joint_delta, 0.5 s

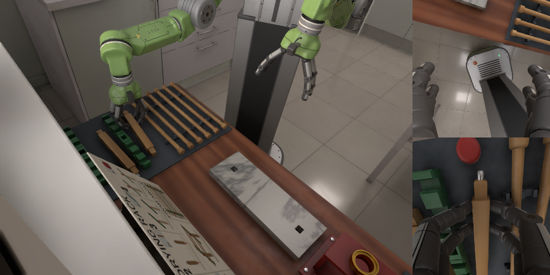R joints 23 -21 62 51 145 112 -24, 439 -342 26, 2 3 -100, -81 59 0, 19, tips 18 -17 147, 18 18 147, -18 17 147, -18 -18 147. L joints -19 -62 80 104 119 156 -152, 301 95 214, 7 -12 -99, -30 -95 10, 126, tips 18 74 147, 18 -74 147, -18 -74 147, -18 74 147. Torso joints 755. Base. Camera 999 81 652, -67 -19 -72, -33 94 5

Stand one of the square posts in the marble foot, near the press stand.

R498495516503490520492483t500528486i500463478m500464479r500536479 B500500500
